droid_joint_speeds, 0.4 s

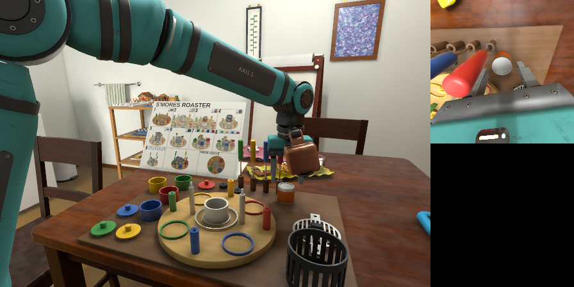R joints 31 14 95 0 71 133, 679 -374 81, 0 1 -100, 27 -96 -1, 62. Camera 36 -459 359, 87 41 -27, 42 -91 -3

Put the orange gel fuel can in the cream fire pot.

[-0.01, 0.01, 0.04, -0.03, -0.06, 0.02, 0.61]
